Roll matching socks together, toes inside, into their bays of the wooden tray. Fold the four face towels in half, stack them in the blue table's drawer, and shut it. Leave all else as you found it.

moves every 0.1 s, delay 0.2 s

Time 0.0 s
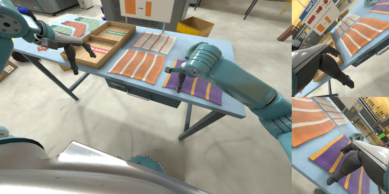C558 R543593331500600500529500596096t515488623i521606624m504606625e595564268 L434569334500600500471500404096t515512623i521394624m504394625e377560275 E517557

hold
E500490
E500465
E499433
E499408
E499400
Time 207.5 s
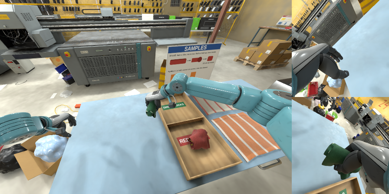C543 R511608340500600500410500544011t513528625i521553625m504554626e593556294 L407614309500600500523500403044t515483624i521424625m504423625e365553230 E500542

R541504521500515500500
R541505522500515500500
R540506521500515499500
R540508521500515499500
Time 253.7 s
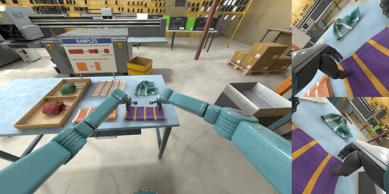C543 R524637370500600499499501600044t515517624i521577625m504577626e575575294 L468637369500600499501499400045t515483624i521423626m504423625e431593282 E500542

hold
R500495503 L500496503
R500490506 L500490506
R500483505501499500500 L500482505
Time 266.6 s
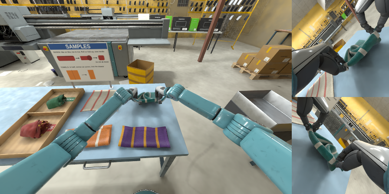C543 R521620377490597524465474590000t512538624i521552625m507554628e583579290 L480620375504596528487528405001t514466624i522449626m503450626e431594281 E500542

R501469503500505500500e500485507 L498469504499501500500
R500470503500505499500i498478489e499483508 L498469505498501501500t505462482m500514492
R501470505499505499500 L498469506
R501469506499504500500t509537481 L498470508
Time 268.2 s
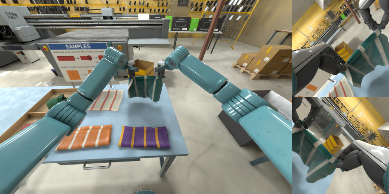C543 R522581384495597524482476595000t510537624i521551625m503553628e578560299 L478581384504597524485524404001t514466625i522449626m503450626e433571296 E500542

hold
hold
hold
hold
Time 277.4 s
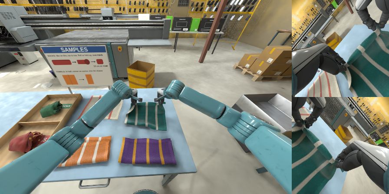C543 R523617363499600506481494598000t510537624i521551625m503553627e587577290 L481618362501600506484506401001t515466625i522450626m505450626e429592283 E500542

R500515516499500500500 L500515516499501500500
R500515516499500500500 L499515516498500500500
R500514517498500499500 L500514517
R500514517498500499500 L500514517498500501500
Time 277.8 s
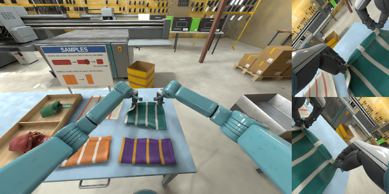C543 R523624370499600504481496598000t510537624i521551625m503553627e581577292 L481624369501600504484504401001t515466625i522450626m505450626e433590285 E500542

R500514517498500500500 L500515517497500501500
R500514517498500500500 L500514517
R500514516497500499500 L500513516498500500500
R500512514 L499512514497500500500
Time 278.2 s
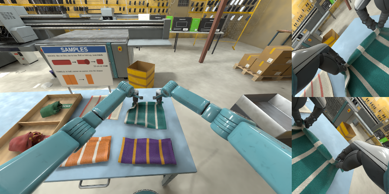C543 R523630377500600500481500598000t510537624i521551625m503553627e573577294 L481631376500600500484500401001t515466625i522450626m505450626e439585289 E500542

R500508511499501500500 L500509511
R501506507499501500500 L500506507499500501500
hold
hold
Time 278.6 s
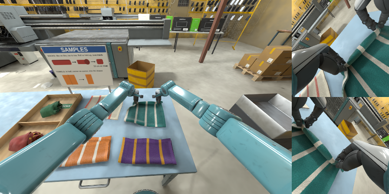C543 R523635382500600497482503598000t510537624i521551625m503553627e562574296 L481635382500600497484497401001t515466625i522450626m505451626e447578293 E500542

R500500501
hold
R500500500
hold
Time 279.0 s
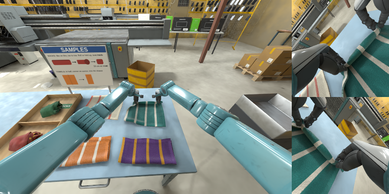C543 R523636383501600497482503598000t510537624i521551625m503553627e560573297 L480635382499600497484497401001t515466625i522450626m505451626e449576294 E500542

hold
R501493497 L500493497
R501485493502500500500 L500485493501500499500e479511496
R500477488503499500500 L499477489503500499500
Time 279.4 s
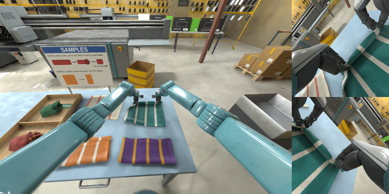C543 R523635382501600497482503598000t510537624i521551625m503553627e560573296 L480635382499600497484497401001t515466625i522450626m505451626e449576293 E500542

R500472485503499501500e533499497 L499472485504500499500
R501469484503500501500e530495497 L499469484504500499500
R501469483503500501500 L500469483503500499500
R501470483503500501500 L500469483502500500500
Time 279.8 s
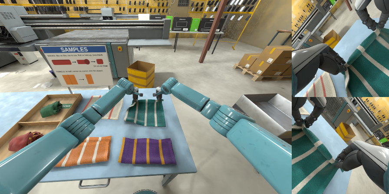C543 R523623377500600502481498598000t510537624i521551625m503553627e574573295 L481623376501600503484503401001t515466625i522450626m505450626e436583290 E500542

R501470483503500501500 L500470483502500500500
R501470484502500500500 L499470484502500499500
R501470484502500500500 L499470484502500499500
R500470483502500500500 L500470483502500500500
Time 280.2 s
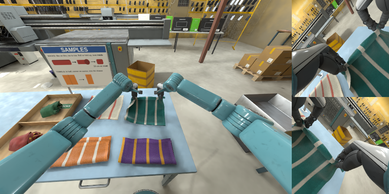C543 R524612370499600507481493598000t510537624i521551625m503553627e582572294 L481611370501600507484507401001t515466625i522450626m505450626e432584289 E500542

R500470482502500501500 L500471483502500500500
R501471482502500501500 L500471482502500500500
R500472481502500500500e512489499 L500472481502501500500
R500473479502500500500 L499473479502501499500
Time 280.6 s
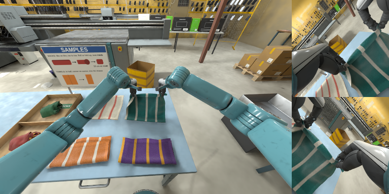C543 R524597362498599511481489598000t510537624i521551625m503553627e589569293 L481597361502599511485511402001t515466625i522450626m505450626e427584288 E500542

R500474478502500500500 L499474478502500499500
R500475477502500500500 L500475477502500500500e494494502
R501475476502500500500 L500475476502500500500
R501478474 L500478474
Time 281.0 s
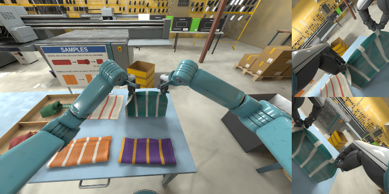C543 R524587354498599514481485597000t510537624i521551625m503553628e592566292 L481587353503599514484514402001t515466625i522449626m505450626e425583288 E500542

R500482472501499500500 L500482472501500500500
R501489469 L500489469
R501495467500500500500 L500495467
R500498468 L500498468e496502498
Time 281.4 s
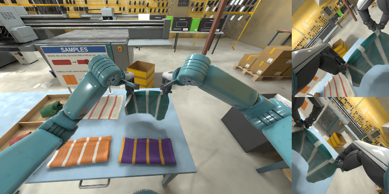C543 R524578340497598517481483597000t510537624i521551625m503553628e596563291 L481578340503598517484517403001t515466625i522449626m505450626e424582289 E500542

R500500472 L500499472e490496500
R500501479 L500500479e490493501
R500500486 L500501486e492494501
R501500493 L500501493
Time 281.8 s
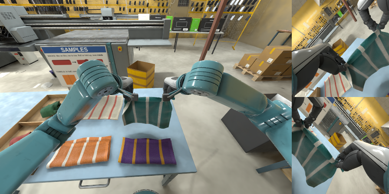C543 R524577329497598517481482597000t510537624i521551625m503553628e597564290 L481577329503598517484517403001t515466625i522449626m505450626e422582288 E500542

hold
hold
R500500500
hold
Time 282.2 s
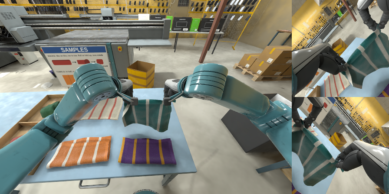C543 R524577327497599517481483597000t510537624i521551625m503553628e597564290 L481578326503599517484517403001t515466625i522449626m505450626e420581288 E500542

hold
hold
hold
hold
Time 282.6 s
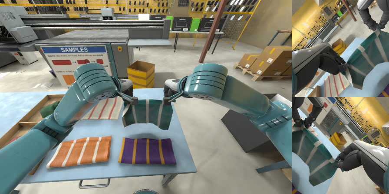C543 R524577327497599517481483597000t510537624i521551625m503553628e597564290 L481578326503599516484517403001t515466625i522449626m505450626e420581288 E500542

hold
hold
hold
hold
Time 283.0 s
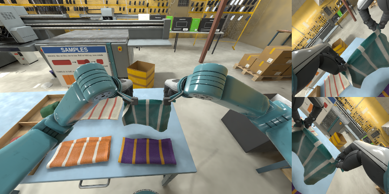C543 R524577327497599517481483597000t510537624i521551625m503553628e597564290 L481578326503599516484517403001t515466625i522449626m505450626e420581288 E500542

hold
hold
hold
hold
